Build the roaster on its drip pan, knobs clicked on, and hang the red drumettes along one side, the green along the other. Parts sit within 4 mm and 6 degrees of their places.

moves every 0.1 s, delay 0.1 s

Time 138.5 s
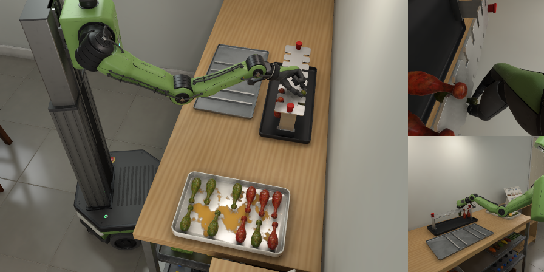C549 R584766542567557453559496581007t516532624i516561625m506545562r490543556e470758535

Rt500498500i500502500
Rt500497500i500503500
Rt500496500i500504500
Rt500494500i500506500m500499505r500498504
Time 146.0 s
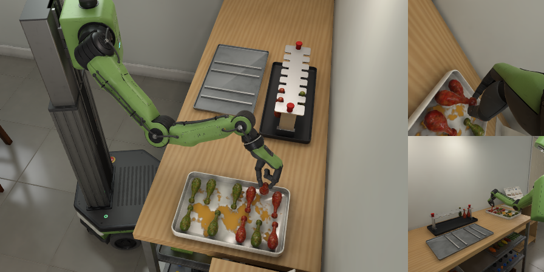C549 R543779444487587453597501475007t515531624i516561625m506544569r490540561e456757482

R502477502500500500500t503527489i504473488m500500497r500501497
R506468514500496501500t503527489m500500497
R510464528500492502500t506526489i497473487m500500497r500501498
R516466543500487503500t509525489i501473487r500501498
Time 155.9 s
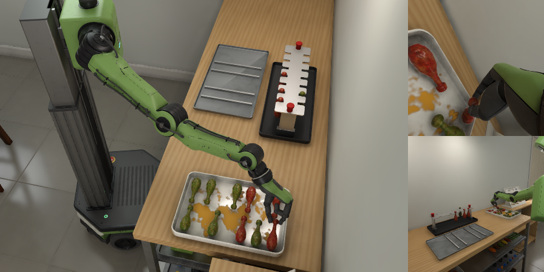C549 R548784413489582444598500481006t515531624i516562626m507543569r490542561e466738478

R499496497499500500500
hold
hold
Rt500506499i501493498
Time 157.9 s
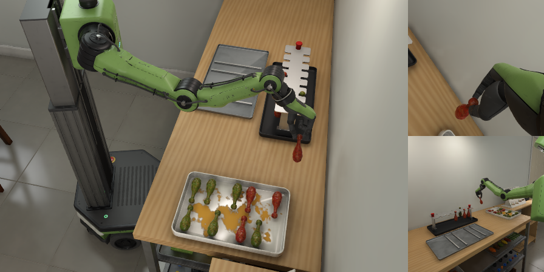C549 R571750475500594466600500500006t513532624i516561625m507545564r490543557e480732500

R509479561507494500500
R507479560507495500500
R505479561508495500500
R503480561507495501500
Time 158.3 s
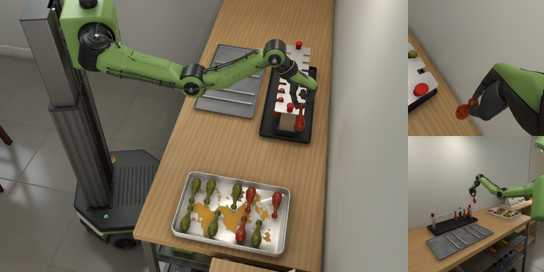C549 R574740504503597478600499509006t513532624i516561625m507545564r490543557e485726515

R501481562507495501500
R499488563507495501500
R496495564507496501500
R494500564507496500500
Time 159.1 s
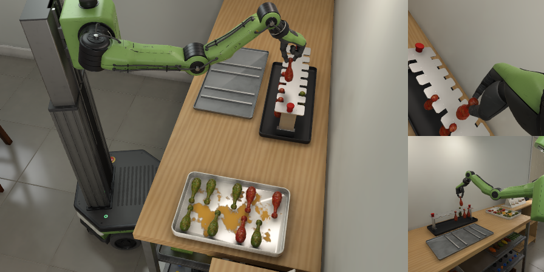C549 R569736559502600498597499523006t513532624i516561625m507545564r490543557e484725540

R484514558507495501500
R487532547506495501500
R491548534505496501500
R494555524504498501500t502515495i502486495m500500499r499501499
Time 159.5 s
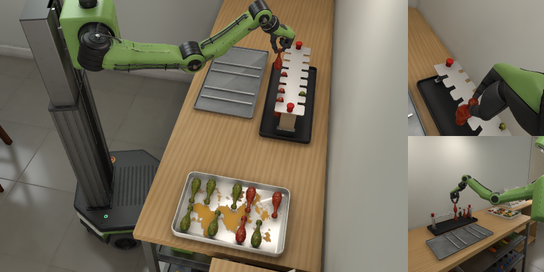C549 R564749579500600507596498529006t513532624i516561625m507545564r490543557e479735550

R498551518503499501500t502513496i502487496
R507534510502501500500
R516516501501504500500t502514496i503486496
R519505496500505500500t502517494i503483494
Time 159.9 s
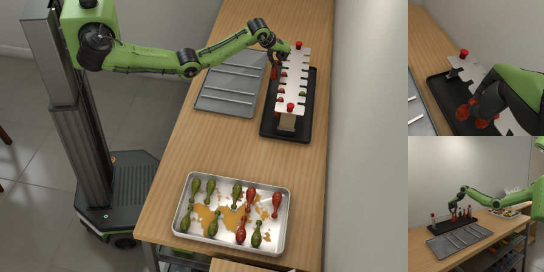C549 R567764584499599510596498528005t513532624i516561625m507545563r489543556e477739551

R517502495500504500500t502520493i503480492
R513501496500503499500t503523492i503478491
R510500497500502499500t502515496i502485495
R508501497500502499500t502513496i502488496
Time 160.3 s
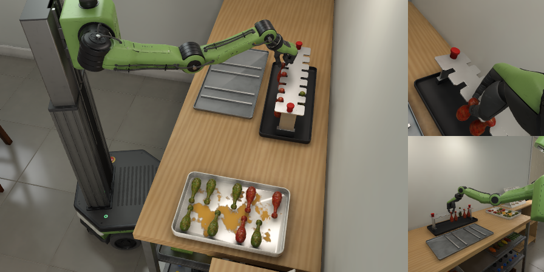C549 R573765582500599510597498523005t513533624i516560625m507545563r489543556e481731550

R507502497t502510497i502490497
R504502498500501500500t501503499i501496499
Rt500499500i500501500
Rt500499500i499502500
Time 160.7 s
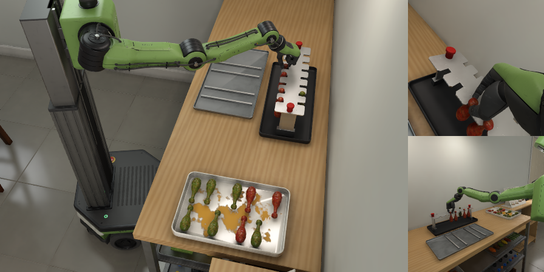C549 R575766581500599510598498522007t513531624i516561626m507545563r489543556e482728549

Rt500498500i499503500
Rt500497500i500503500
Rt501493500i500507500m500501503r500498504
Rm500499504r501497506
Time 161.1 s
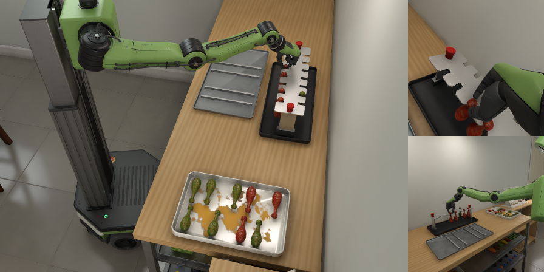C549 R575766581500599510598497522013t513527624i515566626m507545563r489543557e482728549

Rt502496500m499498508r501497507
Rm499499508r500499506
Rr500500504
Rm500500502
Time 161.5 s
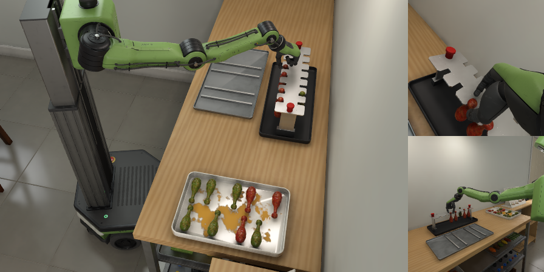C549 R574766581500599510598497522018t515524624i515570626m506543572r490540564e482728549

Rm500500502r500500501
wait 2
R500489501
R501477498500501500500t500501500i500499500
R504472483499503500500
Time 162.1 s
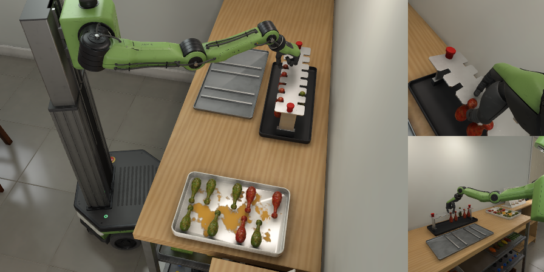C549 R575763582500599510598497522018t515523624i515570626m506543574r490540566e482726549

R506477465498504500500
R508486448497506500500
R508496438496507500500
R506501433495508501500
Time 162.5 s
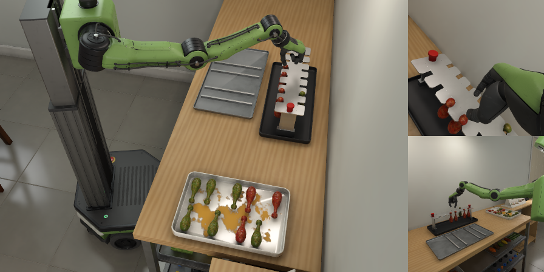C549 R577755568501600507599498516017t515524624i515570626m506543574r490540566e484725543

R502501433495508501500
R499501433494507501500
R497502433494507501500
R494502433494507500500
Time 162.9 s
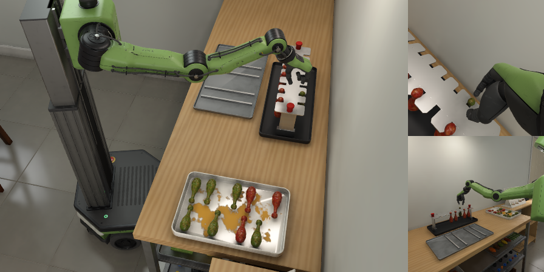C549 R578755536500600499600500503017t515524624i515570626m506543574r490540566e485730527

R491504433493506500500
R488508434492506501500
R486512435492506501500
R484515437492506501500
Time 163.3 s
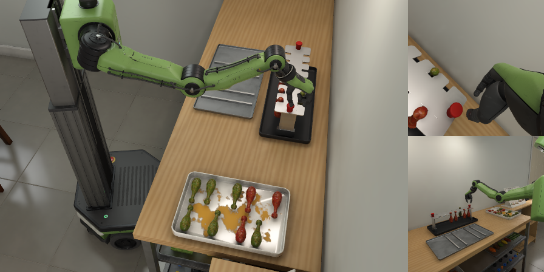C549 R574758508499599489600500494017t515524624i515570626m506543574r490540566e482736514

R483516438492506501500
R480516438491505502500
R478516438490505502500
R476516440490505502500
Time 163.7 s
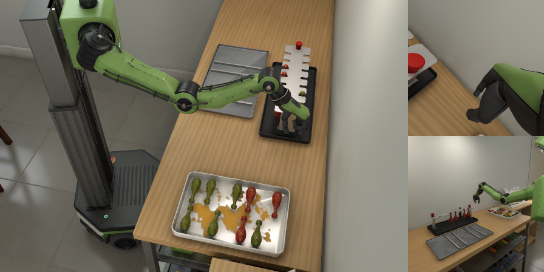C549 R567764480496597476599501486017t515524624i515570626m506543574r490540566e476743501

R475516441490505502500
R474516441489504502500
R472517442489504502500
R470517443489504502500
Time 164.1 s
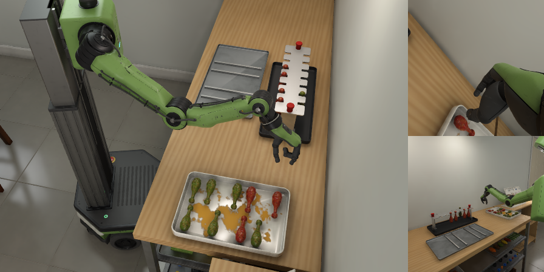C549 R556771454491592462598501479017t515524624i515570626m506543574r490540566e467748488

R469517444488503503500
R469517447488502503500
R471516453489502502500
R477513463492501502500
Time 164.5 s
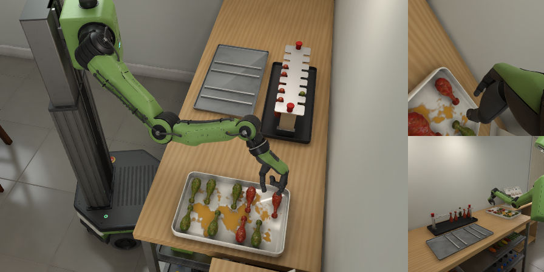C549 R545778433486585450597501475017t515524624i515570626m506543574r490540566e459752479

R483508474494501502500
R491504487
hold
hold
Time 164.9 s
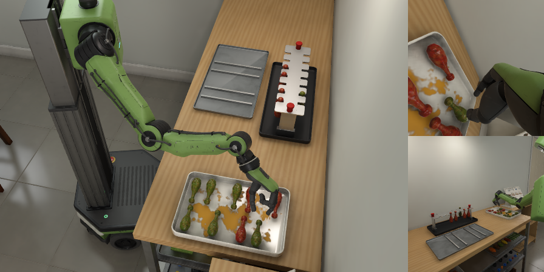C549 R537781421484580442596500473017t515524624i515570626m506543574r490540566e452753474

hold
R500511501500499500500
R500523500501499499500
R499532500501499499500
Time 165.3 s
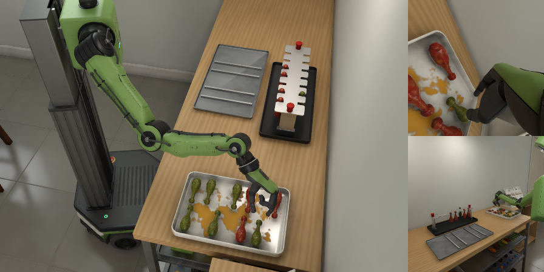C549 R537785421484580442597500474017t515524624i515570626m506543574r490540566e452754474

R499533500501499499500
R499528501501499500500
R500519501501499500500
R501510501
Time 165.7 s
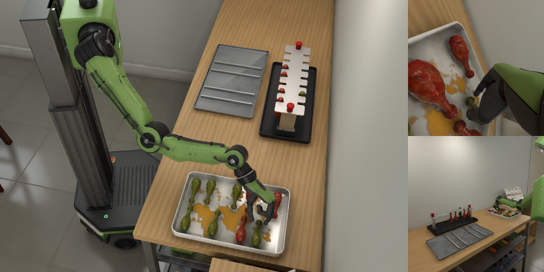C549 R537798421486581444597500476017t515524624i515570626m506543574r490540566e451757476

hold
hold
Rt500504500i500495500
Rt500505500i500494500
Ri500493500
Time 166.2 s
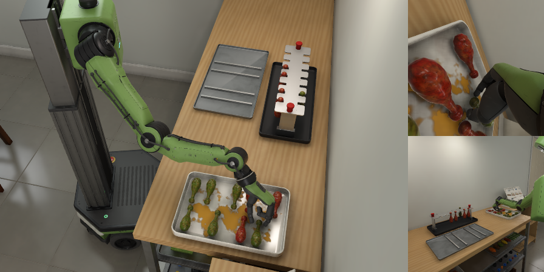C549 R537799421486582444597500476016t515525624i515569626m506543574r490540566e451757476

Rt500504500i500493500
Rt500504500i501493500
Rt500504500
Rt500503499i501494498m500500499
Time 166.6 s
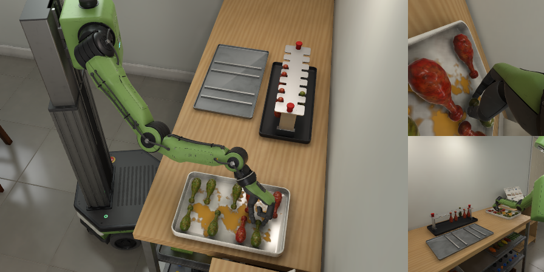C549 R537799421486582444597500476008t515530625i516561627m506543574r490540566e451757476

Rt500504499m500500497r500500498
Rr500500497
Ri500496499m500500497
R500498500m500500497r500501497
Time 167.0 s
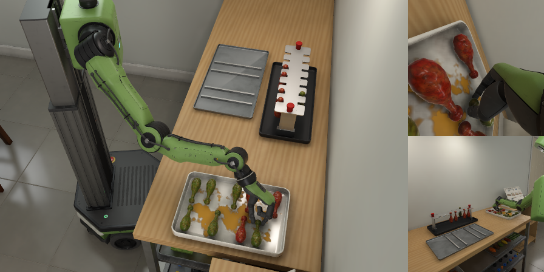C549 R537799421486582444597500476008t515529625i516560626m506543572r490540563e451757476

R500492499
R500484499498500500500
R499479497498500500500
R498479495497500501500
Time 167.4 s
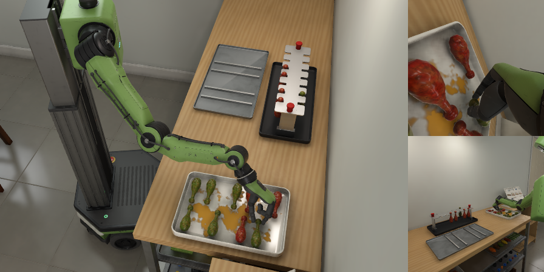C549 R537794421486581443597500476008t515529625i515560626m506544569r490541561e450756475

R498479492497500501500
R498480489497501501500
R497483488497501501500
R496486489497500501500t501505499m500500499
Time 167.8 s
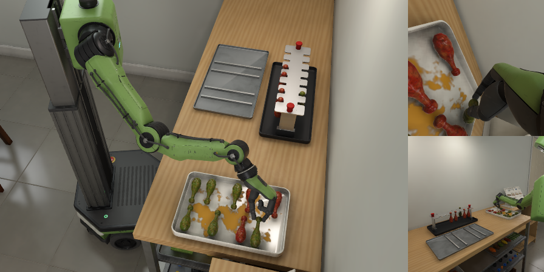C549 R536786417485578440597500476007t515529625i516560626m506544569r490541561e451754473

R498491493
R499496497
hold
hold
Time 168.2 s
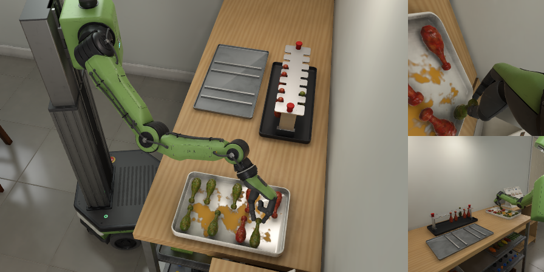C549 R536782414484577438597500476007t515530625i516560626m506544569r490541561e451752472

hold
hold
R499500500
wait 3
R500500500500500500500t501509497i501492497
R500498500t502516495i502486495m500500499r500500499
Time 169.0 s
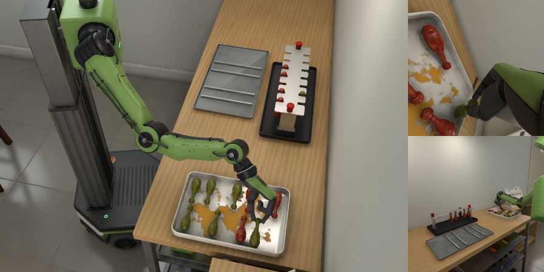C549 R535783414484577438597500475007t515530625i516559626m506544569r490541561e450753472

R500489500t503521492i504481492m500500497r500501497
R502477502500501500500t503521492i504480492
R509465507504504498500t502522492i503478491m500500497r500501497
R516458515509507495500m500501497r500501498
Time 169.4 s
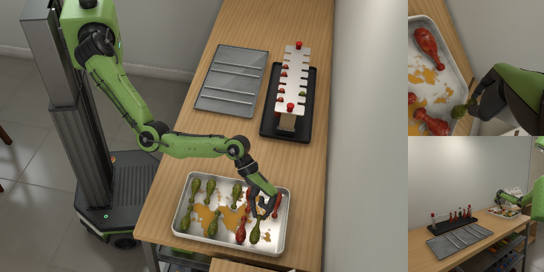C549 R536776414483577438597500474004t516532624i519559626m506544566r490542558e451751471

R525458525515508492500t503522492i502477490r500501498
R532461533519509490500
R535464538520508490500t503524491
R534465541520507491500t503524491i504476490
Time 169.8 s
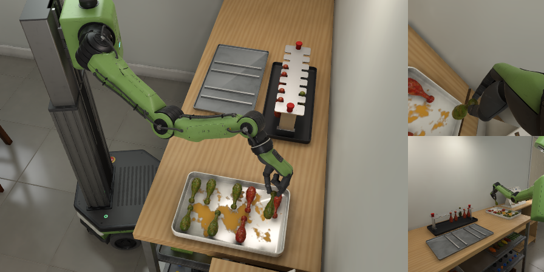C549 R550758429489592464592496461005t516532624i516559625m506545563r490543556e467736479

R531466543519506492500i505476489
R529467544517505492500t503525490i504475489
R526470544516504493500i503475488m500500499
R522473541514503495500t504526489
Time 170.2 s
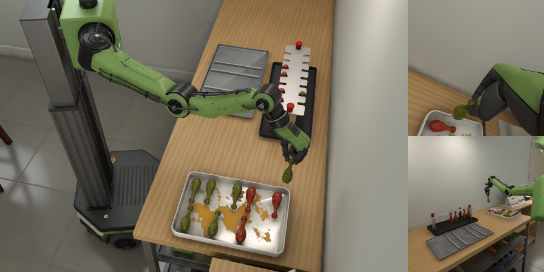C549 R562744448497599490588498452005t515532624i517559626m506545563r490543556e477721488

R516478532511502497500i503474488
R511485523507501498500t504527489i504473487
R505492512504501498500
hold
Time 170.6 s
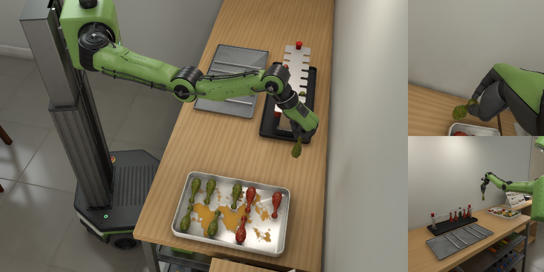C549 R567738460500600501587500450005t516532624i517558626m506545562r490543556e480714493

hold
hold
B500500501
B500500509
B500500525
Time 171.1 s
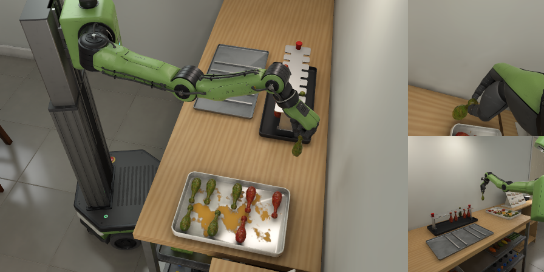C549 R568738460501600502586500450005t516532624i517558626m506545562r490543556e481714493

R501500502500499500500 B500500544
R502500504 B500500558
B500500565
B500500566
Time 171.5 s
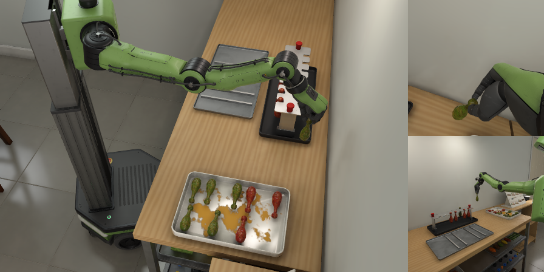C549 R581738487500600502593500463005t516532624i517558626m506545562r490543556e491713510

B500500561
B500500552
B500500537
B500500520
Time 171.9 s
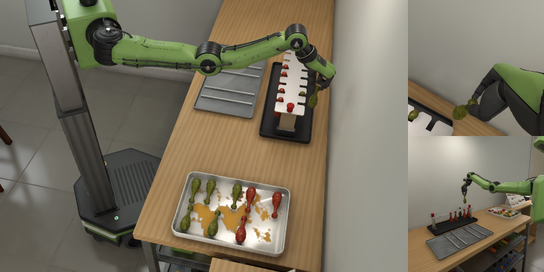C549 R592738522500600501598500479005t516532624i517558626m506545562r490543556e499713528

R499499498
R499499496
hold
hold
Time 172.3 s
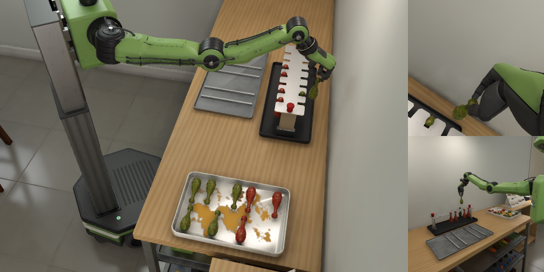C549 R592738526500600501598500481005t516532624i517558626m506545562r490543556e499714529

hold
R501510501500501500500
R501522500499502499500
R501535501498503499500
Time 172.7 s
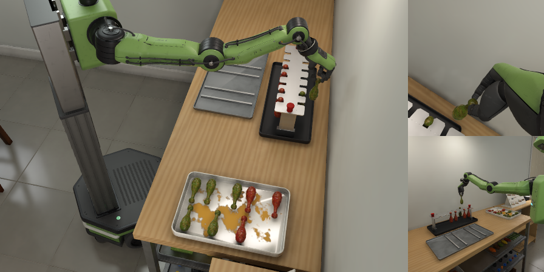C549 R592739526500600501598500480005t516532624i517558626m506545562r490543556e499714529

R501542503499504499500t505527489i504474488
R498543503499504499500
R493538503499504499500
R489528503500504499500
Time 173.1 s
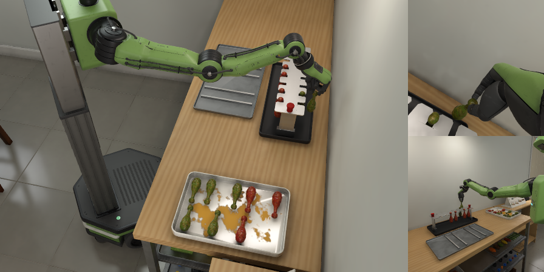C549 R592758526502600499597498475005t516532624i517558626m506545562r490543556e496731528

R486519503500504500500
R486509503500503500500
R486503504500503501500
R488502503
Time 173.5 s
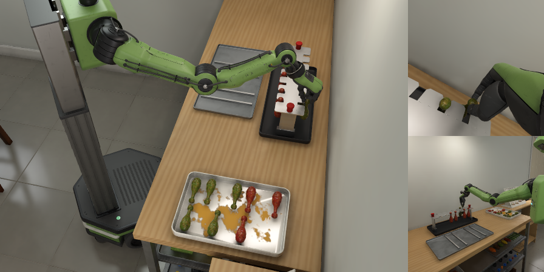C549 R587765527502600499595497470005t517532624i517558626m506545562r490543556e493740527

R490503503500502500500t503521493i503480492
R494503502t501507498i501493498
Rt500499500i500501500
Rt500498500i499502500
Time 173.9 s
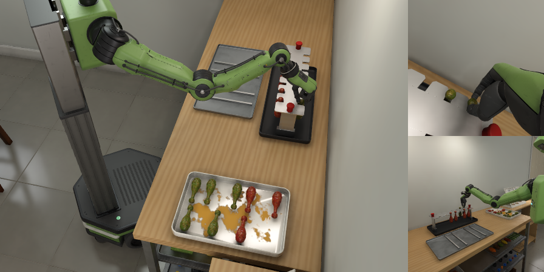C549 R583766529502600499594498467006t517531624i517560626m506545562r490543556e491745526

Rt500497500i499502500
Rt500496500i499503500
Rt499492500i499509499m500499505r500498504
Rt499495500m500499504r500499505
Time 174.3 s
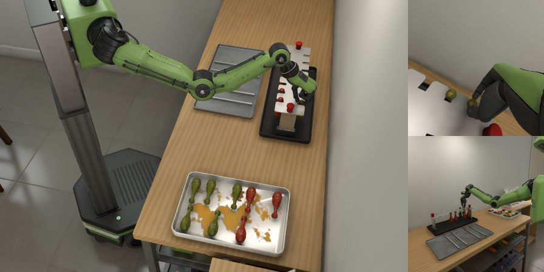C549 R583766529502600499595498467012t516527624i516563626m506545562r490543556e491744526

Rm500499507r500499505
Rm500500506r500499505
Rm500500506r500499505
Rm500500504r500499504
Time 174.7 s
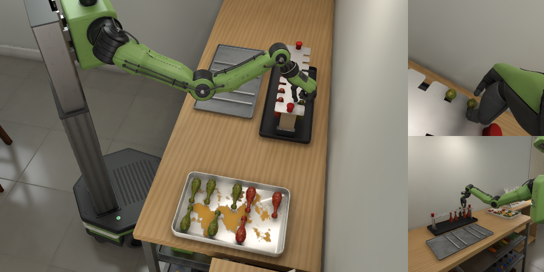C549 R583766529502600499595498467019t516523624i516570625m506543570r490541562e491744526

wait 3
Rm500500501
hold
hold
R500489500
R500478500
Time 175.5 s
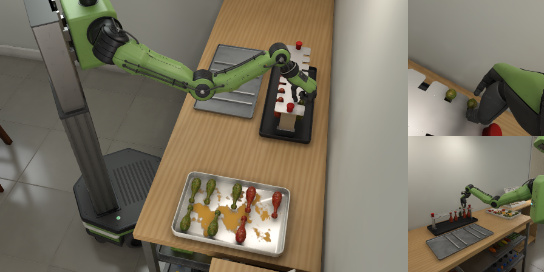C549 R583766529502600499595498467019t516523624i516571625m506543574r490540566e491744526

R500472500500500500500
R500475500
R500485500500500500500
R500495500
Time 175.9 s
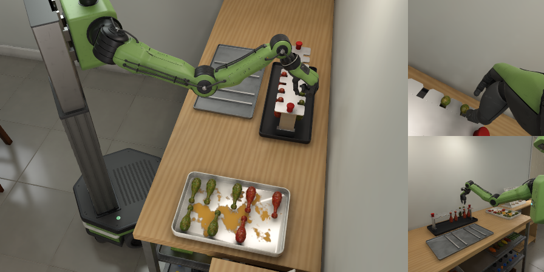C549 R583755529502600500595498468019t516523624i516571625m506543574r490540566e493739527

hold
hold
B500500496
B500500484
B500500467
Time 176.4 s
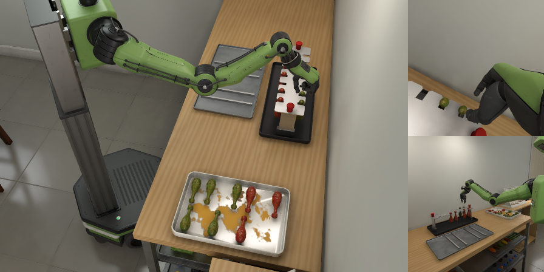C549 R583755528502600500595498468019t516523624i516571625m506543574r490540566e493739526

R500500497 B500500451
B500500439
R500499498 B500500432
B500500432
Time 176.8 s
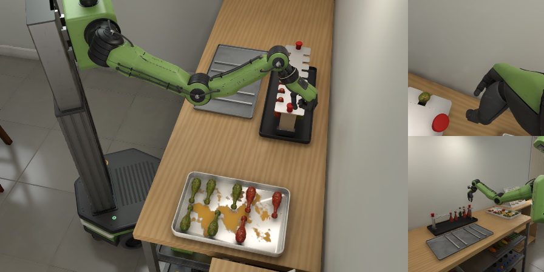C549 R575755496502600499588498453019t516523624i516571625m506543574r490540566e484739506

B500500436
B500500445
B500500458
R500500502 B500500475
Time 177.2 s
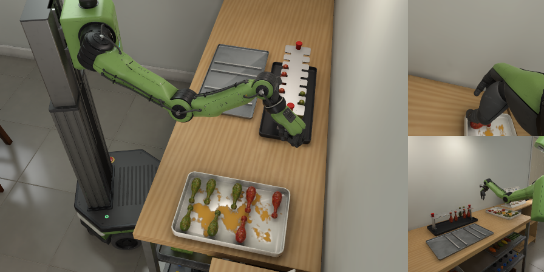C549 R559754462502600499578498438019t516523624i516571625m506543574r490540566e472739490

hold
R501500503
hold
hold
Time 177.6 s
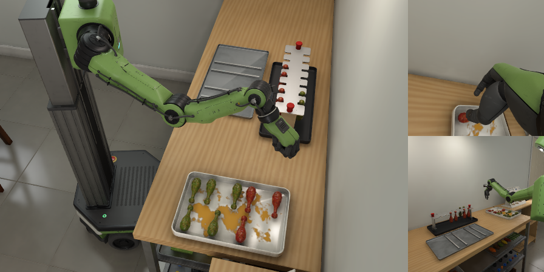C549 R556754458502600499577498436019t516523624i516571625m506543574r490540566e471739489

hold
R500506494497497501500
R501513488494494502500t499504500i499496500
R500522480491491504500
